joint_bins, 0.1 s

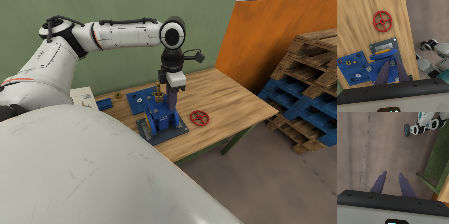R joints -8 125 0 72 126 -92 9, 382 -588 1128, 0 0 -100, 40 92 0, 45. L joints 102 60 -93 117 99 -94 -156, 397 259 990, 0 1 -100, -55 -84 0, 26. Torso joints 364. Base. Head 40 49. Camera 130 50 1330, 50 43 -75, 64 -76 0

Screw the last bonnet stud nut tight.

128 128 128 128 128 128 128 91 128 128 128 128 128 128 128 62 128 128 128 128 128 128
